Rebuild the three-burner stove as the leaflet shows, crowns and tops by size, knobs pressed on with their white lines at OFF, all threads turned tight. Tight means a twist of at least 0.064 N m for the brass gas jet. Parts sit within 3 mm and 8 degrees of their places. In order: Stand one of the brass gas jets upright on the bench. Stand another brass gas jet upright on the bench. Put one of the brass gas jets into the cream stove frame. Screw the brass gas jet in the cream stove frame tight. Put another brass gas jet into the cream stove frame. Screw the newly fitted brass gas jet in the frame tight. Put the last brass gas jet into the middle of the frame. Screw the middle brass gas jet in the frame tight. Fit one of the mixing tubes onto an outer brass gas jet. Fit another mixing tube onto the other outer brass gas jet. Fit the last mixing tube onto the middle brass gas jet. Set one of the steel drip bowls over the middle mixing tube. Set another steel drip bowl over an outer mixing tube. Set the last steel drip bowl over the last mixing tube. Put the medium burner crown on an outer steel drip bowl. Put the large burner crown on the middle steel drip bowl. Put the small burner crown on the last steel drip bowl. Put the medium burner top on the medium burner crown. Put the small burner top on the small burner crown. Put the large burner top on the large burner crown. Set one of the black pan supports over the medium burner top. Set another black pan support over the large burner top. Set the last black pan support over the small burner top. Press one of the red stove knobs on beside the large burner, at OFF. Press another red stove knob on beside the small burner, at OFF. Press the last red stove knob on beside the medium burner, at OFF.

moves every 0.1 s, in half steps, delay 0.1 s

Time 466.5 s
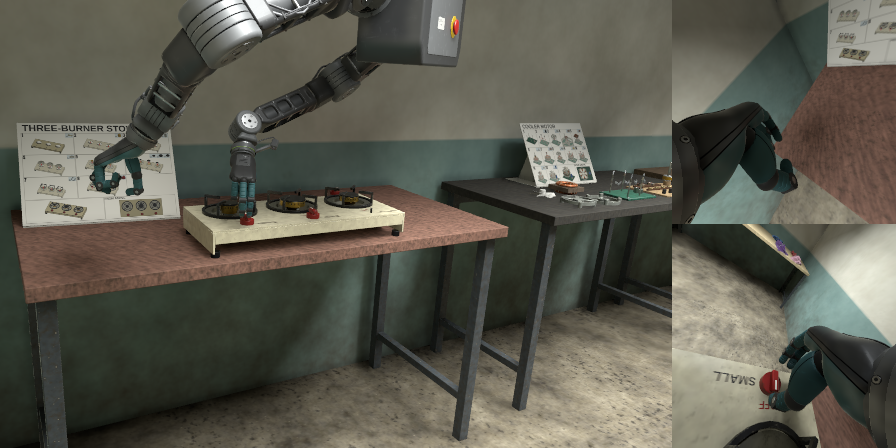C516 R449592604496600495512495401050t515514624i523579625m506579625r490541565e504513688 L386578555500600501600500495019t517476606i517429607m506457574r490460566e455490483

R515426539500532500500e523460574
R526456567500536498500
R535484591500540498500
R540498604500540498500
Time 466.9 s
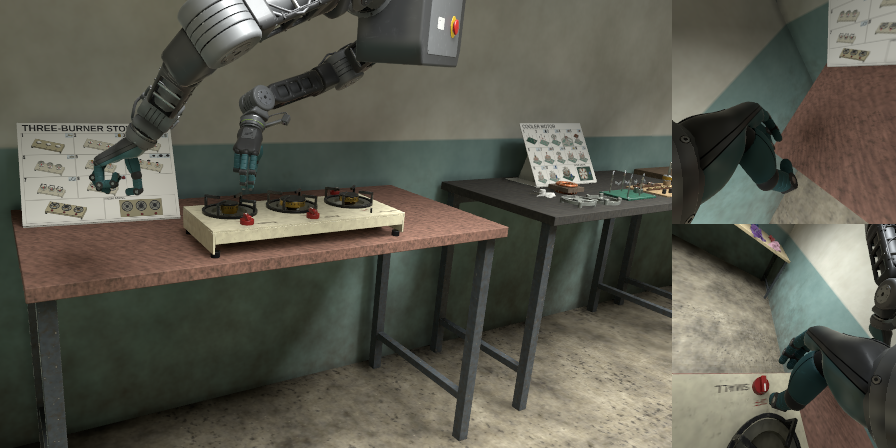C516 R452576613495600496488496401048t515516624i524578625m506578625r490540566e513505706 L386578555500600501600500495019t517476606i517429607m506457574r490460566e455490483

R541506610500540498500
R541506608500540498500
R541506608500540500500e598472559
R541506608502540500500
